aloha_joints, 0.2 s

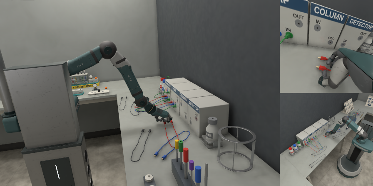R joints 87 59 100 -23 38, 125 -617 13, 38 -19 -91, -44 -90 0, 14, tips 17 27 106, 17 68 108, 6 43 74. Torso joints 690. Base. Camera -998 -322 588, 95 -13 -30, -16 -98 -8
[1.519, 1.035, 1.748, -0.407, 0.661, 0.14, 0.017, 0.027, 0.106, 0.017, 0.068, 0.108, 0.006, 0.043, 0.074, 0.690, 0.000, 0.000, 0.000]

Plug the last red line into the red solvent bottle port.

[1.505, 1.074, 1.713, -0.412, 0.658, 0.15, 0.017, 0.026, 0.106, 0.017, 0.068, 0.108, 0.006, 0.043, 0.074, 0.690, 0.000, 0.000, 0.000]
